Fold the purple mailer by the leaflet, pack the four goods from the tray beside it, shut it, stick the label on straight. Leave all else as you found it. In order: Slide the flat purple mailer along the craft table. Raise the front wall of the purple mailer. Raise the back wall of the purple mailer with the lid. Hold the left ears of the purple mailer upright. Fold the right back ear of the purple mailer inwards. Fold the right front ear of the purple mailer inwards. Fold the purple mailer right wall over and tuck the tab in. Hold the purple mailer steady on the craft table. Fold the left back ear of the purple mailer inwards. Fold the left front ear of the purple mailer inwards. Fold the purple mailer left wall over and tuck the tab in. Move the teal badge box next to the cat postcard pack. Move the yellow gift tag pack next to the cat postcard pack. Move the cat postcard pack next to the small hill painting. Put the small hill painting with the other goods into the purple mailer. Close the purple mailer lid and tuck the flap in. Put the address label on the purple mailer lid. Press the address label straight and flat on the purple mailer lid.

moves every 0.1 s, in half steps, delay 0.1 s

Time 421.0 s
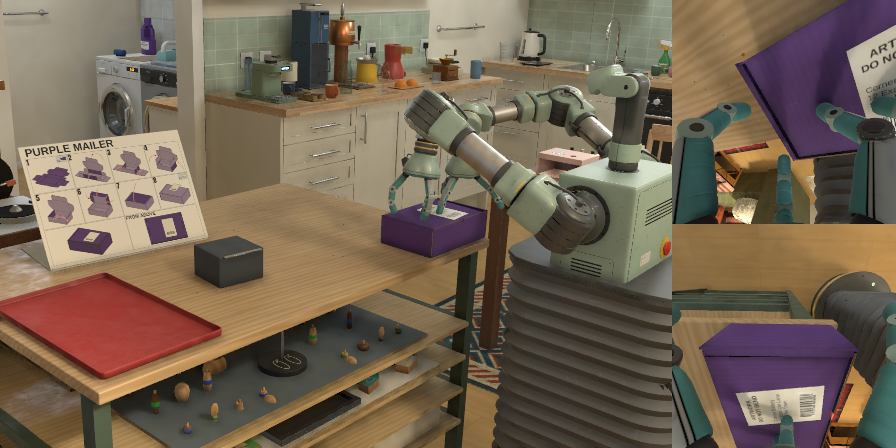C517 R592654790501600500533500405142t500392627i593553631m409558630e660585804 L558647751486598483558522578084t500549647i544475647m457475647e558575692

R455502532m497498499
Rm497498499
Rm498496500
Lt500506501
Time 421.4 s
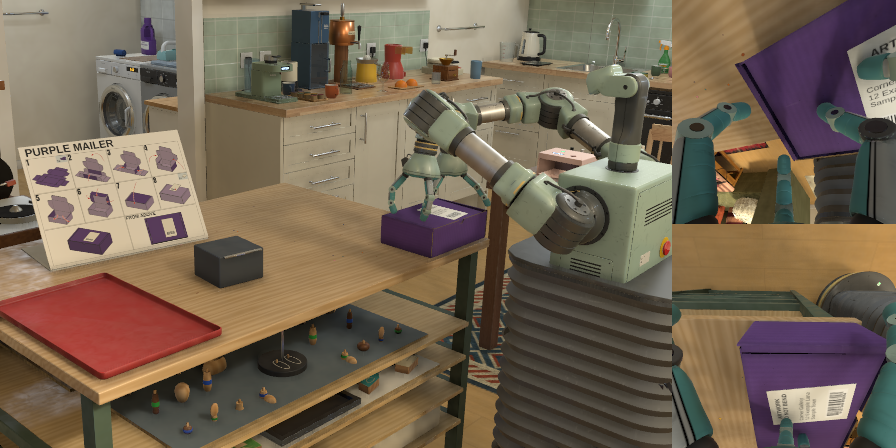C517 R585655795501600501533500405142t500392627i593553631m405558628e653587801 L558647750486598483558522578084t500550646i544475647m457475647e558575692

Rm498495501
Rm498495501
R502480504 L499490494t500516501i507496500m493496500
R508444503m501496502 L498452486t500527499i514491500m485491500
R522410505 L495418469t500535497i519489500m481489500
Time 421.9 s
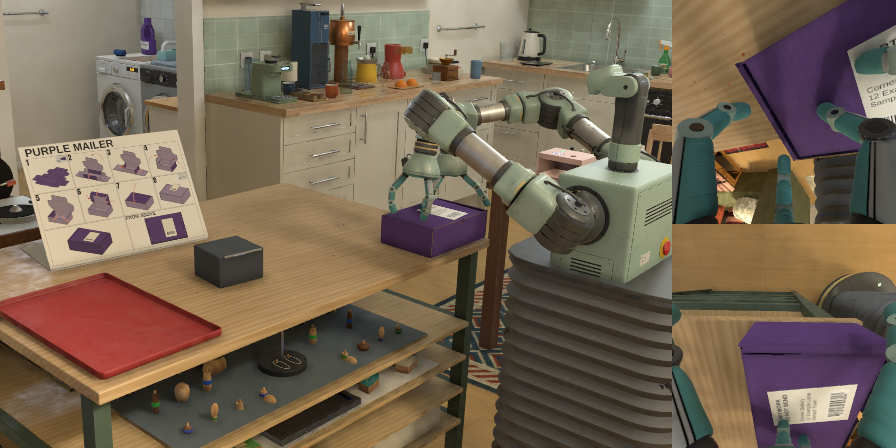C517 R585654795501600501533501405142t500392627i593553631m402555627e653586801 L557647750486598483558522578087t500551647i545474647m455474647e559575692

R545396506m501501500 L492396444t500518497
R566396509m501503500 L489396419t500501500
R578404510m501503499 L485404406t500492502
R582410515 L481410403
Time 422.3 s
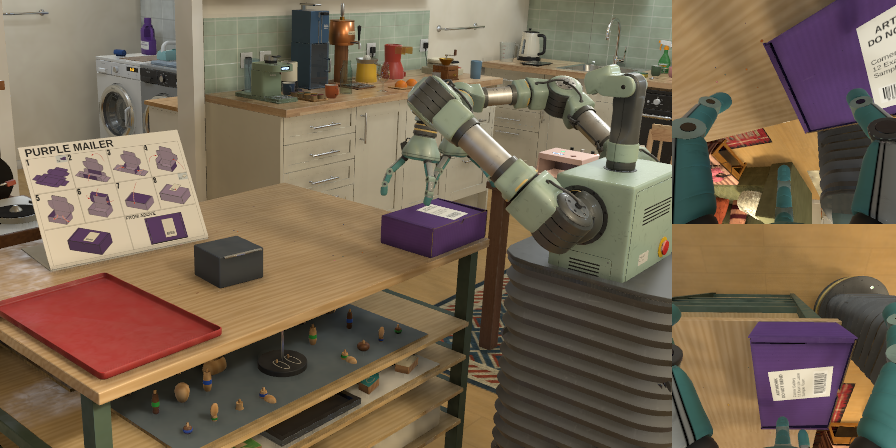C517 R590639797502600502532502405142t500392627i593553631m404554629e660577800 L556633743485597481558524578135t500581645i563464647m437464647e561565684

R581412517 L477414405t500496501
R566428513 L483428422
R543454506m498501498 L491456449
L498480477
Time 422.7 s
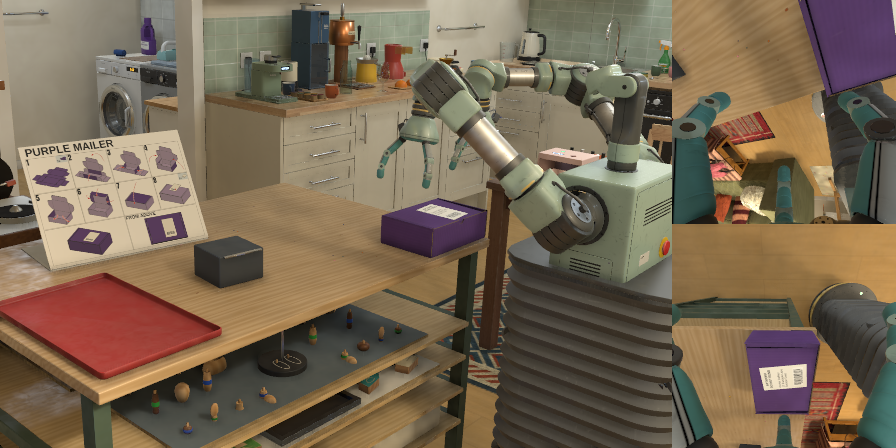C517 R604624800501600502532502405142t500392627i593553631m407554630e674569800 L552618726485597481558524578131t500574647i564463647m437464647e561556666

hold
R500498500
hold
hold
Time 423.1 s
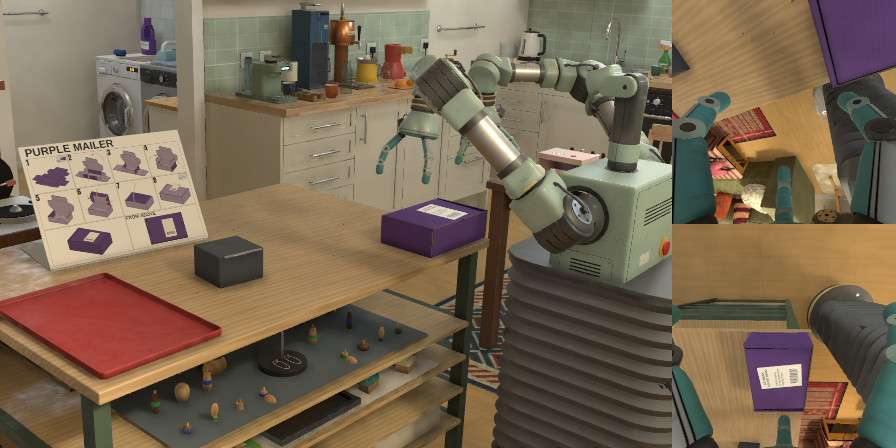C517 R605623800502600502532501405142t500392627i593553631m407554630e675568800 L552617725485597481558524578131t500573647i564463647m437464647e561556666

hold
R505496496 L503496496
R505496496 L503496496
R503496496
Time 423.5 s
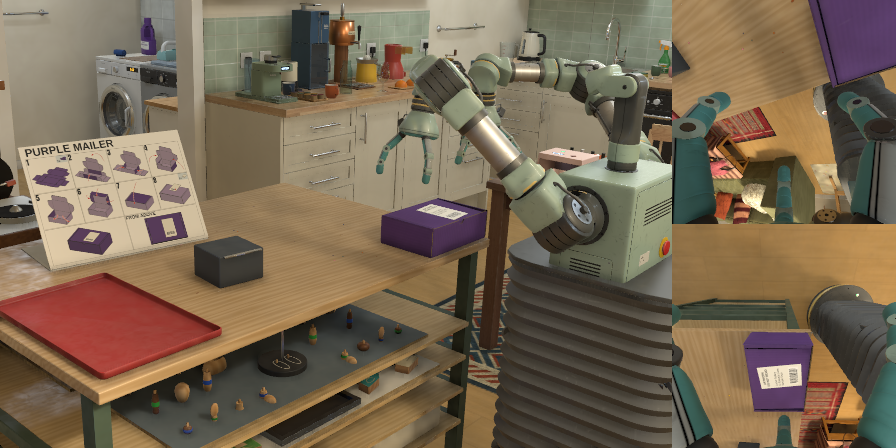C517 R606622800502600502532502405142t500392627i593553631m407554630e675568800 L552616725485597481558524578131t500573647i564463647m437464647e561556665

hold
hold
hold
hold
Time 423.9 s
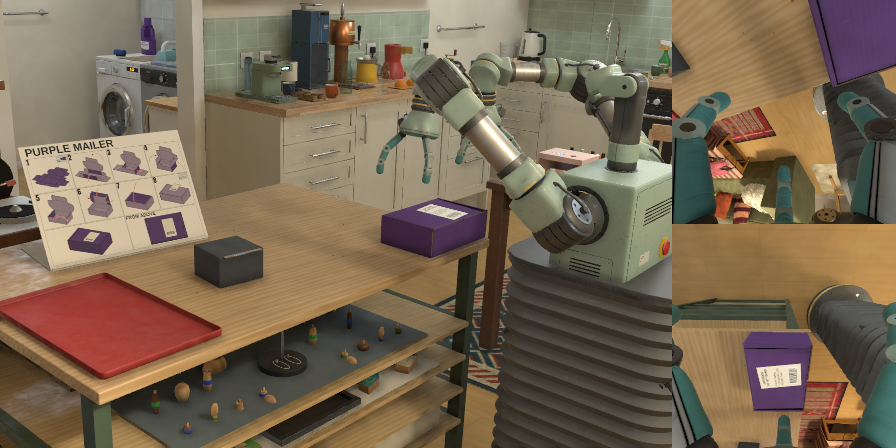C517 R606622800502600502532501405142t500392627i593553631m407554630e675568800 L552616725485597481558524578131t500573647i564463647m437464647e561555665

hold
hold
hold
hold
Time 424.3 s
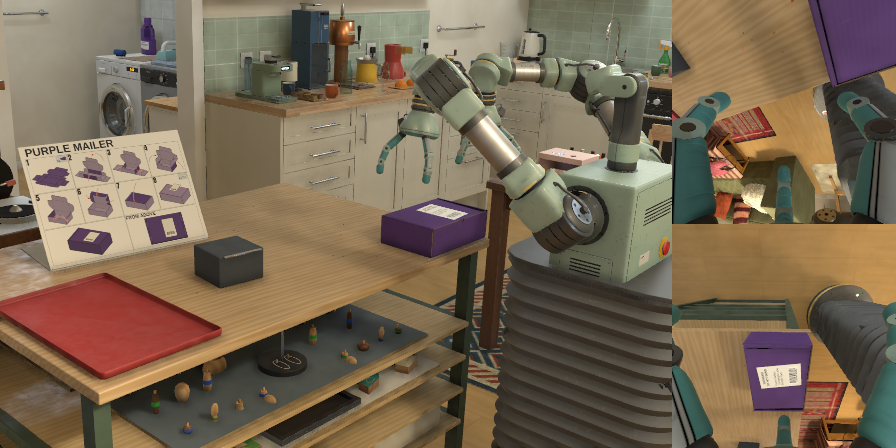C517 R606622800502600502532502405142t500392627i593553631m407554630e675568800 L552616725485597481558524578131t500573647i564463647m437464647e561555665

done
